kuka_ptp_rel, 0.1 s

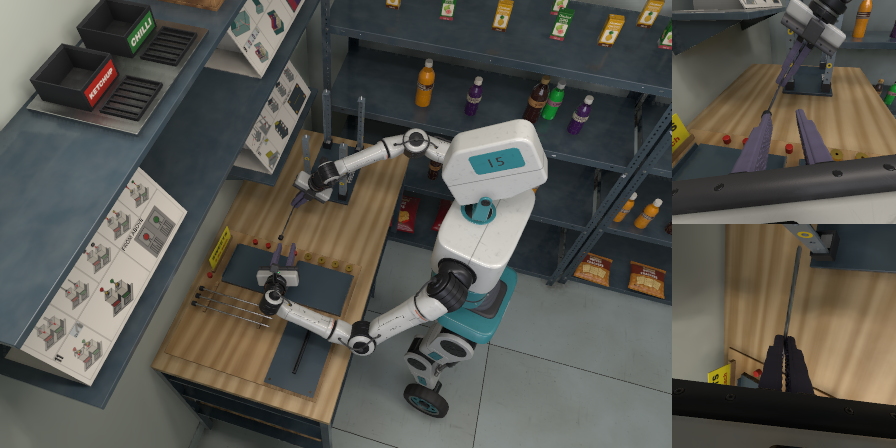R joints 98 -6 -112 47 -90 56 135, 687 53 116, 49 11 -86, -84 -19 -50, 5. L joints 36 32 0 70 -85 85 -61, 601 246 149, 37 -87 -32, -90 -43 12, 36. Torso joints 389. Base. Camera -24 976 1727, 28 -47 -83, -87 -50 -1

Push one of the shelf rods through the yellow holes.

R: GRIP(0.0)
L: PTP_REL {A1 0.21, A2 -0.34, A3 0.20, A4 -1.40, A5 0.61, A6 0.13, A7 -5.42}
